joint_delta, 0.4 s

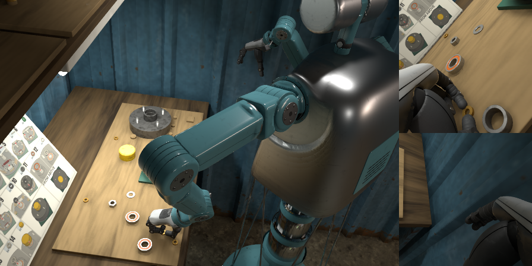R joints 37 17 -23 127 16 -115 32, 454 -171 253, 0 0 -100, 100 0 0, 96, tips 15 -12 123, 21 106 124, 4 106 125. L joints -12 92 -68 126 -28 -58 142, 175 458 7, 0 0 -100, -84 -54 0, 4, tips 17 -33 106, 18 -60 107, 7 -44 68. Torso joints 405. Base. Camera -364 869 962, 56 -54 -63, -65 -76 7

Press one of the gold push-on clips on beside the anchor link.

R500500500499500501500500 L512580511585539494493498t500498499i500502499m500499497 B500500500
